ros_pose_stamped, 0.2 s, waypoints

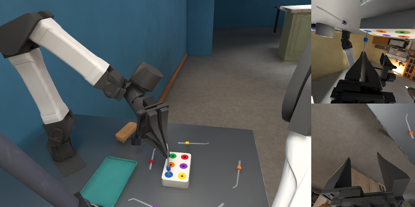R 400 -297 127, 0 -2 -100, 1 100 -2, 75. L 234 4 85, -13 -93 -36, 99 -14 -1, 3. Camera -35 -321 438, 54 71 -45, 77 -63 -6
right_pose: {position: {x: 0.3998, y: -0.2969, z: 0.1269}, orientation: {x: -0.004, y: -1.000, z: 0.009, w: 0.002}}
right_gripper: {position: 0.0750}
left_pose: {position: {x: 0.2338, y: 0.0041, z: 0.0855}, orientation: {x: 0.618, y: 0.544, z: -0.432, w: 0.368}}
left_gripper: {position: 0.0030}

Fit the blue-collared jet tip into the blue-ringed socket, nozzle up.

right_pose: {position: {x: 0.3998, y: -0.2967, z: 0.1269}, orientation: {x: -0.004, y: -1.000, z: 0.009, w: 0.002}}
left_pose: {position: {x: 0.2338, y: 0.0041, z: 0.0835}, orientation: {x: 0.617, y: 0.544, z: -0.432, w: 0.370}}
left_gripper: {position: 0.0000}
